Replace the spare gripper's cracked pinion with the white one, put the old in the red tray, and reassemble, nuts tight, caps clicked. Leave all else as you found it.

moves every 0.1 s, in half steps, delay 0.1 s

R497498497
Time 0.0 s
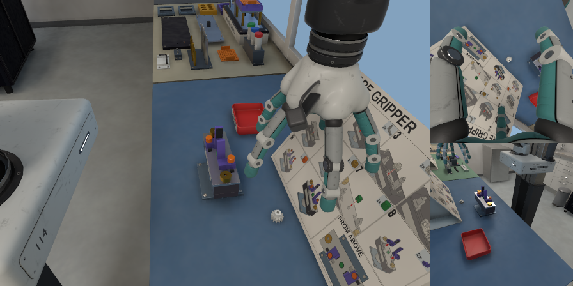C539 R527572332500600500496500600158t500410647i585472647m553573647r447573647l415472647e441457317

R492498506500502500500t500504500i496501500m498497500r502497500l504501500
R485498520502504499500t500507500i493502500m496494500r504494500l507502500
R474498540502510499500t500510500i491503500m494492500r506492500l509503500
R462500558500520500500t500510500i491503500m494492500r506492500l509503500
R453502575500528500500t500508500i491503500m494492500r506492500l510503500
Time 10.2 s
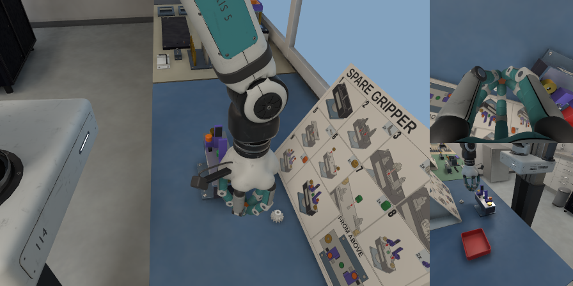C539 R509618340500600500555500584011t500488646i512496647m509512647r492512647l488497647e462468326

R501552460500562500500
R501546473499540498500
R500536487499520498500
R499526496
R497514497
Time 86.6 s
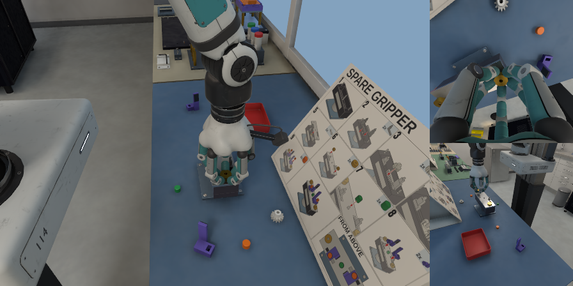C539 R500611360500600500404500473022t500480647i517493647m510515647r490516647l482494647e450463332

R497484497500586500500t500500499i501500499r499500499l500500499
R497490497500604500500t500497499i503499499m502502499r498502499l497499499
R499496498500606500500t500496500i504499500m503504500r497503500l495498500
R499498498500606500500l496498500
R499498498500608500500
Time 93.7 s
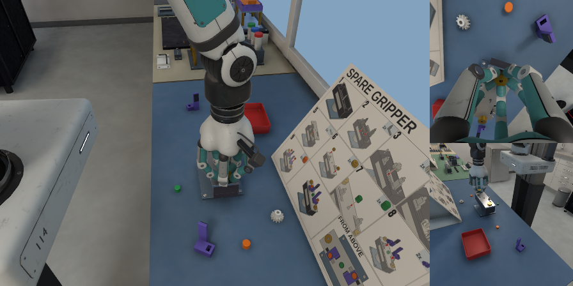C539 R500611360500600500410500544018t500483647i517495647m510513646r490513646l483495647e449463332

R497480497
R497480500500502500500
R493476511500508500500
R485474526500514500500
R470476548500528500500
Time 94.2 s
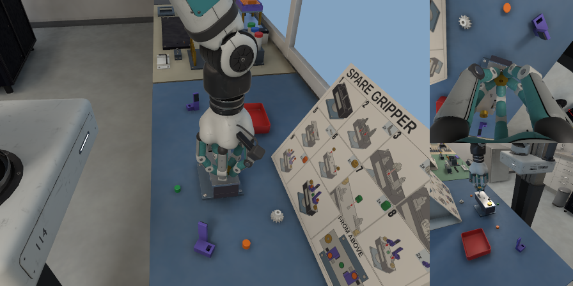C539 R499606362500600500412500548018t500482647i517495647m510513646r490513646l484495647e445461331

R460482567500544500500
R450490581500558500500
R448498588502568499500
R448506588503574500500t500515492i479501488m490488491r512488491
R450512584501578502500
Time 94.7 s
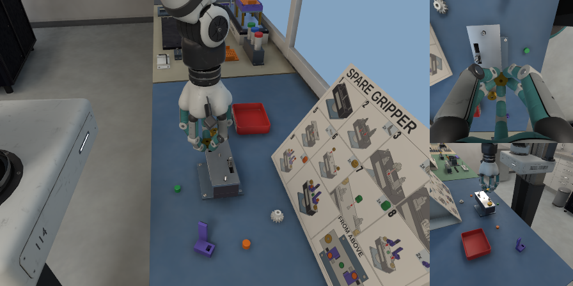C539 R487603382501600500445501583018t500482647i517495647m510513646r490513646l484495647e440461339

R451520582501580502500
R453530581503578500500
R455544577503576500500
R458558571503574500500
R468570555501566502500
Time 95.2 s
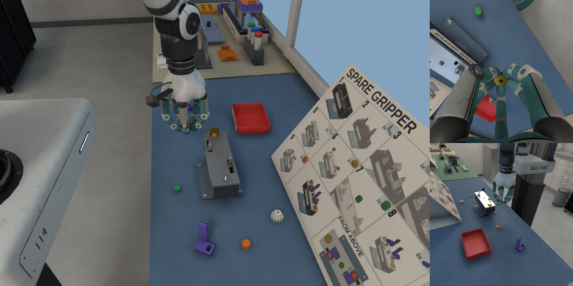C539 R475612404501600500513500599018t500482647i517495647m510513646r490513646l484495647e441469355

R477576538501554502500
R485568520503538500500
R492554506503524500500
R497540500502512499500
R500530497
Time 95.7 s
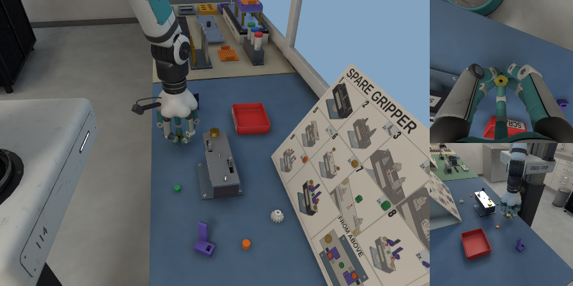C539 R470629412500600500549500587018t500482647i517495647m510513646r490513646l484495647e445479367

R499516498
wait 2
R500498497t500513493i482503490m491490493r511491492l517501491
R500496497t500506497i492500496m496496497r505496497l508500496
Rt500499500i500499500m501500500r499500500l499500500
hold
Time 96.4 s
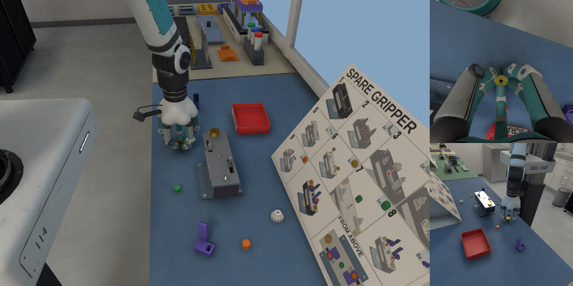C539 R470632412501600500549500587019t500482647i518495647m510514646r490513646l483494647e446480368

R499498498i500500499m500500499r500501500
Rt500500499i500500499m500501499r500501499l500499499
Rt500498499i502499499m501502499r499502499l498499499
Rt500494499i505498499m503506500r497505499l494498499
Rt500492500i507497500m504507501r496507501l493497500
